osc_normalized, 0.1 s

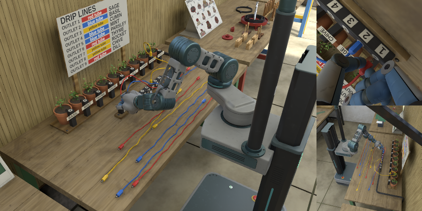R 596 149 77, 84 -24 -48, 24 97 -7, 4, tips 0 -21 159, -17 0 123, 0 1 148, 23 0 94. Base. Camera -228 1054 916, 46 -68 -58, -83 -55 -1

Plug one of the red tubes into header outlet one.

[-0.003, -0.002, -0.012, 0.000, 0.000, 0.000, 1.00, 0.000, 0.000, 0.000, 0.000, 0.000, 0.000, 0.000, 0.000, 0.000, 0.000, 0.000, 0.000, 0.000, 0.000, 0.000]
